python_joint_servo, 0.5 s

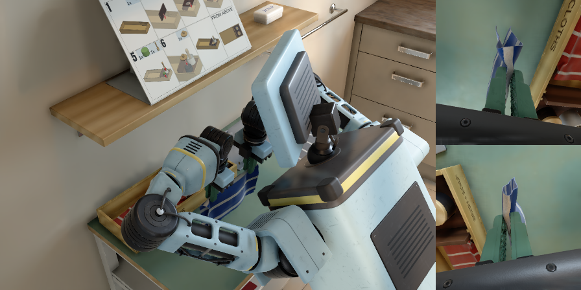R joints 142 10 -76 111 102 -101 14, 390 16 157, 15 0 -99, -99 0 -15, 8. L joints -9 133 74 130 116 -84 -11, 393 181 158, 14 0 -99, 99 1 14, 8. Torso joints 248. Base. Camera -280 824 1052, 56 -56 -61, -73 -68 -4
right.servo_j([2.483, 0.178, -1.322, 1.945, 1.784, -1.771, 0.237])
right.gripper.move(0.008)
left.servo_j([-0.159, 2.319, 1.300, 2.276, 2.022, -1.464, -0.191])
left.gripper.move(0.008)
torso.move(0.248)
base.move(0.000, 0.000, 0.000)

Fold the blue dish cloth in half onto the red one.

right.servo_j([2.483, 0.180, -1.322, 1.947, 1.785, -1.771, 0.238])
left.servo_j([-0.159, 2.321, 1.301, 2.276, 2.023, -1.464, -0.190])
base.move(0.005, 0.074, 0.000)
